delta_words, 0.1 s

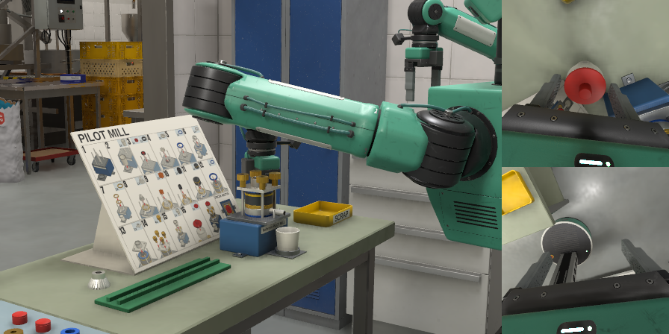R 440 136 1861, 0 100 0, 69 0 72, 110. L 26 378 1652, 1 100 -1, 35 -1 -94, 76. Camera 440, 0 17 99, 100 0 0

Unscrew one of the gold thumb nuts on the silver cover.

R right 0 tipaway 0 L up 39 cw 4
